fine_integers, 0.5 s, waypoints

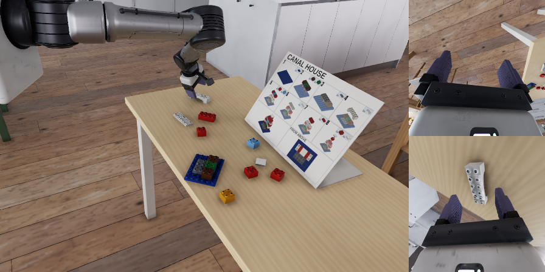R 535 -524 61, 38 -23 -90, -79 43 -44, 67. L 521 177 300, 7 -6 -100, 7 -100 7, 94. Base. Camera -675 -606 640, 83 3 -56, 6 -100 5
53501,-52422,6080,-14602,24610,-5880,6740,52074,17722,29976,30733,1068,1087,9400,0,0,0

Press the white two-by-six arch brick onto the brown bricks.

55153,-53543,2847,-16011,27005,-148,4640,52066,17726,29969,30733,1069,1084,9400,-1,-5,0
